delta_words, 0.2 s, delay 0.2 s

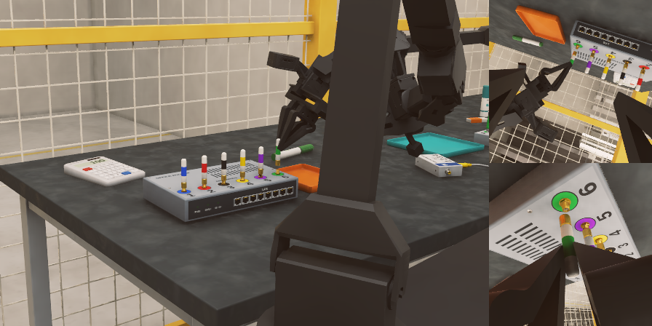R 71 273 1158, -56 81 -15, 28 2 -96, 7. L 178 206 941, -33 49 81, -89 12 -44, 66. Camera 376, 0 26 97, 100 -2 0

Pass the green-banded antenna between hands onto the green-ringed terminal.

R down 5 near 1 tipaway 0 close 7 L right 0 tipaway 0 close 1
